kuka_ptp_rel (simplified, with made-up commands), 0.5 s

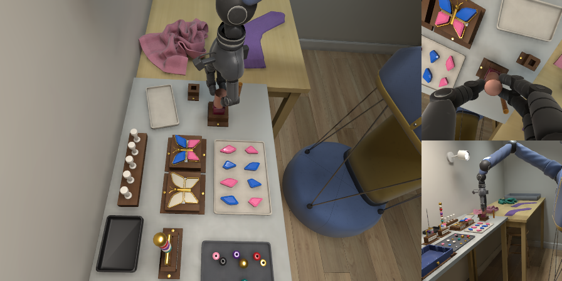R joints 126 24 -125 109 -63 24 -112, 732 -104 101, 1 -1 -100, 20 -98 1, 23, tips 0 -23 176, 15 23 177, -15 22 177. Torso joints 544. Camera 873 327 637, -14 -47 -87, -98 18 6

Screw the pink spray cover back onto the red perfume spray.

PTP_REL {A1 -3.12, A2 1.57, A3 4.48, A4 -1.16, A5 -4.65, A6 -0.85, A7 50.00}
GRIP(7.9)
